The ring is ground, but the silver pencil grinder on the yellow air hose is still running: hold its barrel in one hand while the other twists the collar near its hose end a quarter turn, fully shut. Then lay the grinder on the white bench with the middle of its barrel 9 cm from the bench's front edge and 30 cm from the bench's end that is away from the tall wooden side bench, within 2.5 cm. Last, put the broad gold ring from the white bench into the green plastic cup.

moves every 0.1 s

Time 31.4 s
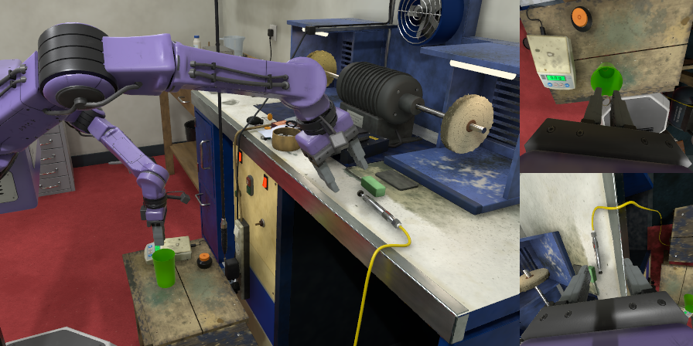C525 R544588437547586520421551466060e443528391 L426691536501600500508500400019e365604585

hold
L501505500
L502512501
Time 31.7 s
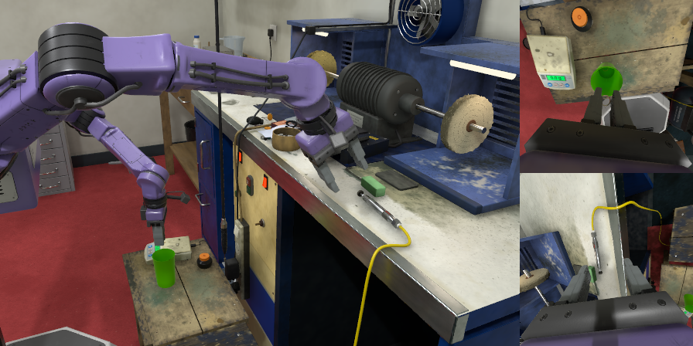C525 R544588437547586520421551466060e443528391 L426691536501600500508500400019e365604585

L503523501
L503531502500500501500
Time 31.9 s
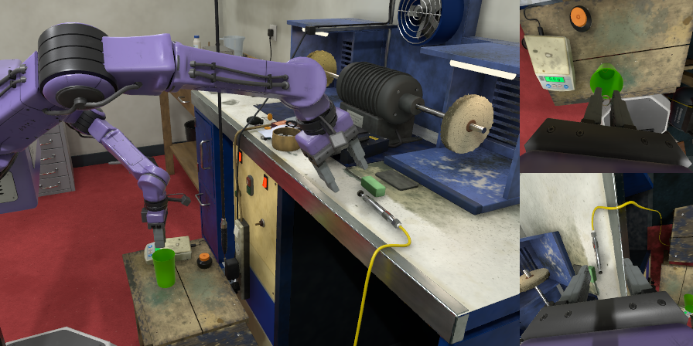C525 R544588437547586520421551466060e443528391 L426694536500600500508500400019e365605584

L502536501e502518485
L501538501
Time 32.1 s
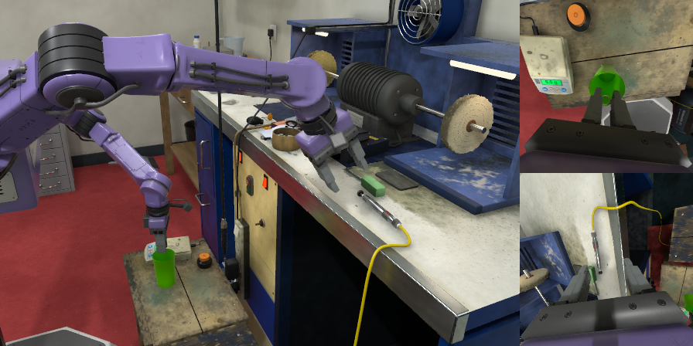C525 R544588437547586520421551466060e443528391 L427699537499600500508500400019e366608582

L500538500
L500536500
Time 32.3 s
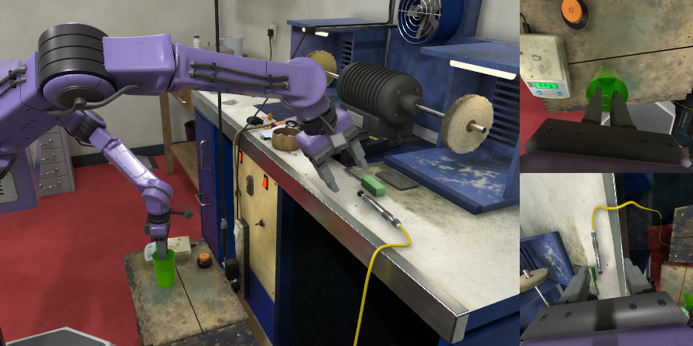C525 R544588437547586520421551466060e443528391 L427705537499600500508500400019e366611579

L500529500500500499500
L500522500
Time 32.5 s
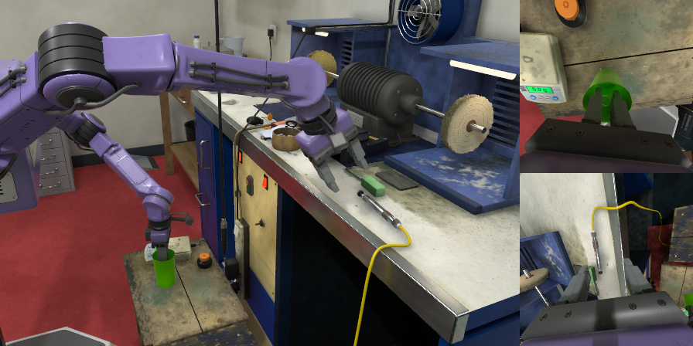C525 R544588437547586520421551466060e443528391 L427711537499600500508500400019e367613577

L500513500
L500507500500500500510
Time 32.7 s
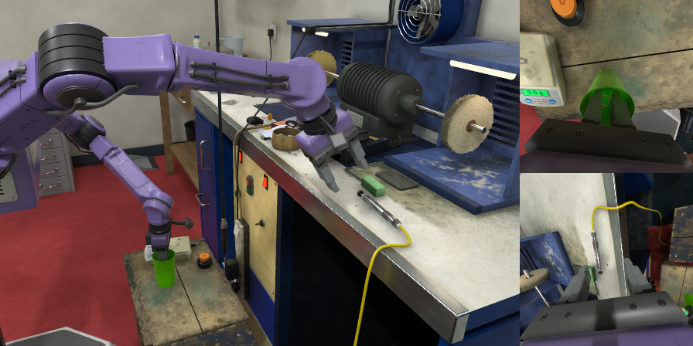C525 R544588437547586520421551466060e443528391 L427713537500600500508500400019e367614575

L500502500500500500504
hold
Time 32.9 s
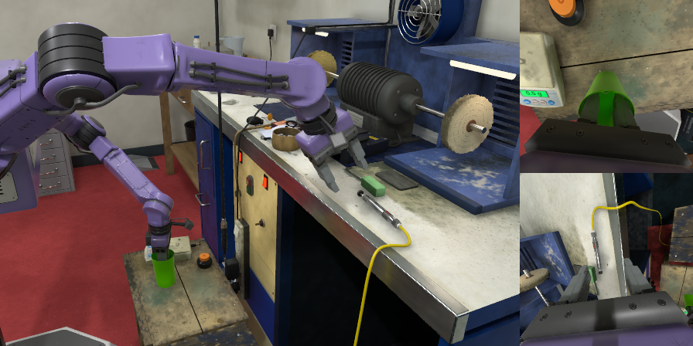C525 R544588437547586520421551466060e443528391 L427714537500600500508500400023e367615575

hold
L500499500500500500495
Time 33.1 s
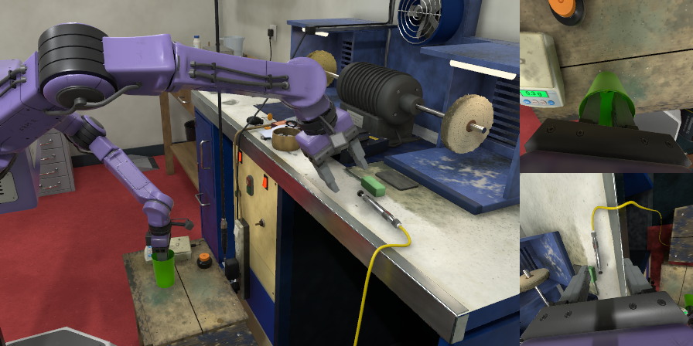C525 R544588437547586520421551466060e443528391 L427714537500600500508500400023e367615575

L500494500
L500486500
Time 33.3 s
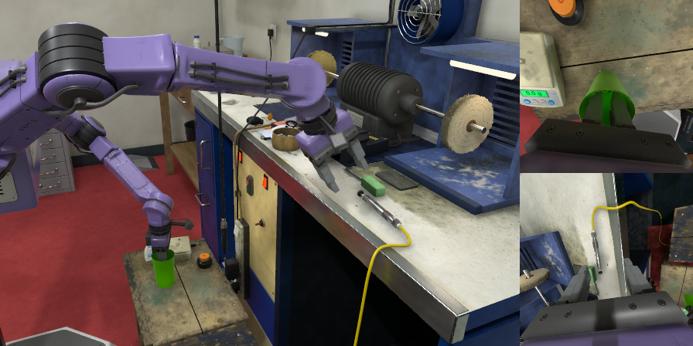C525 R544588437547586520421551466060e443528391 L427714537500600500508500400018e367615575

L500473500
L500461500
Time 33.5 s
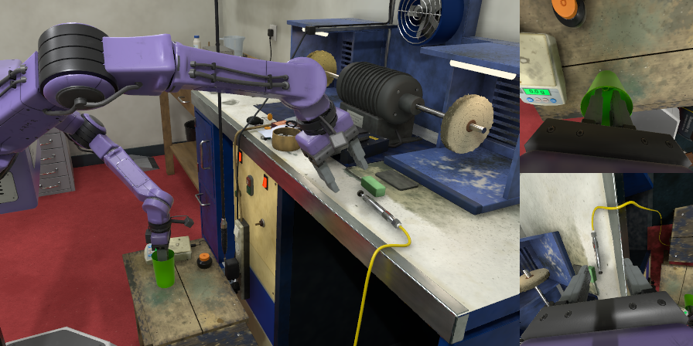C525 R544588437547586520421551466060e443528391 L427711537500600500508500400018e367613577

L500451501
L500445500e495478521
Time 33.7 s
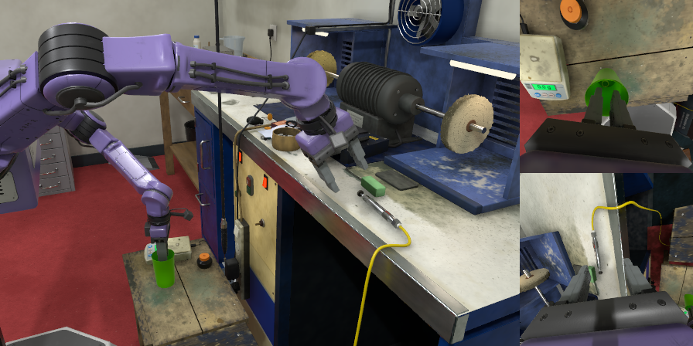C525 R544588437547586520421551466060e443528391 L427703537500600500508500400018e366610580

L500443500
L500445500
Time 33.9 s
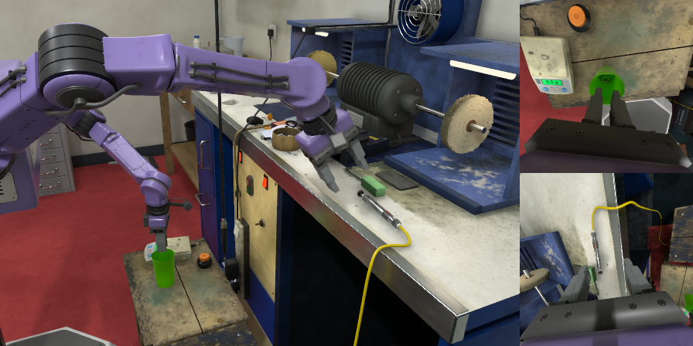C525 R544588437547586520421551466060e443528391 L427695537500600500508500400018e366606583

L500454500
L500466500500500500540
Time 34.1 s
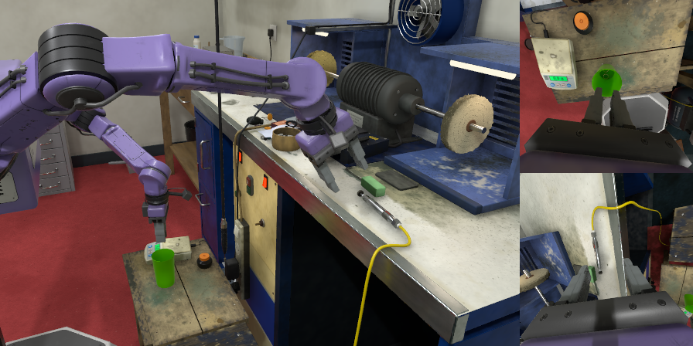C525 R544588437547586520421551466060e443528391 L427686537500600500508500400018e365603586

L499479500500500500540
L500490500500500500527
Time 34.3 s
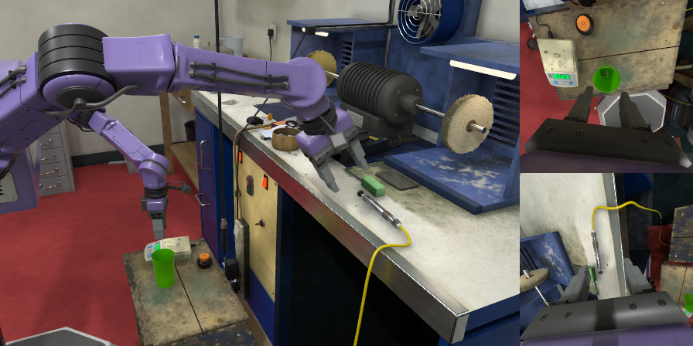C525 R544588437547586520421551466060e443528391 L427682537500600500508500400058e365601587

hold
hold
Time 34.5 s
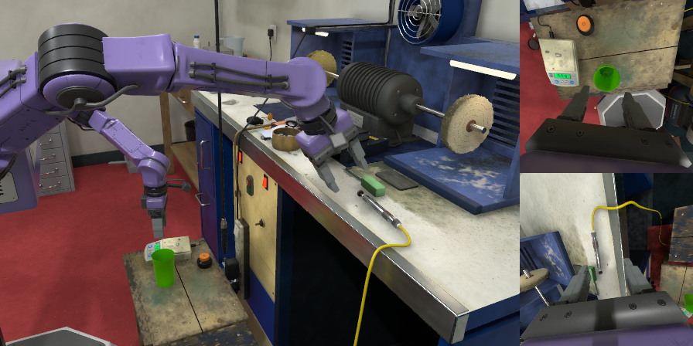C525 R544588437547586520421551466060e443528392 L427681537500600500508500400060e365600588

hold
hold
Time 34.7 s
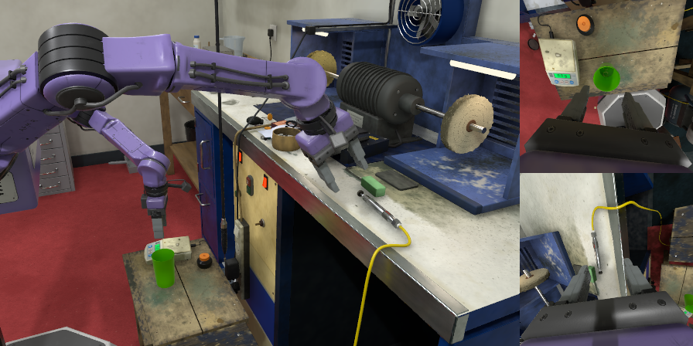C525 R544588437547586520421551466060e443528392 L427681537500600500508500400060e365600588

hold
hold
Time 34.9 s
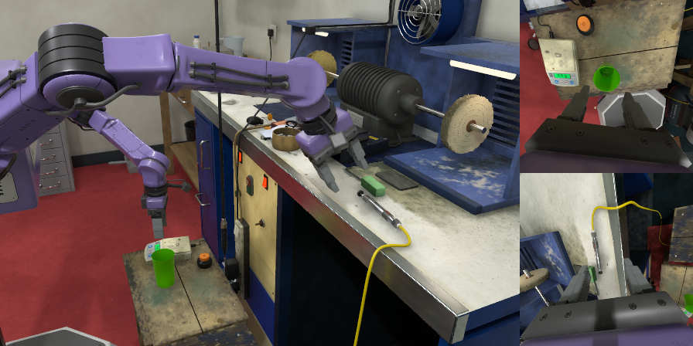C525 R544588437547586520421551466060e443528392 L427681537500600500508500400060e365600588

hold
hold
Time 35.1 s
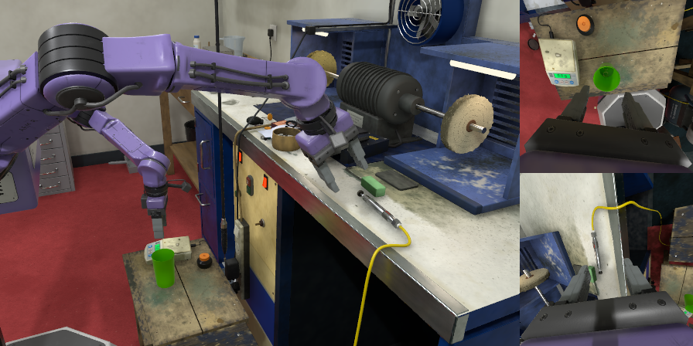C525 R544588437547586520421551466060e443528392 L427681537500600500508500400060e365600588

hold
hold
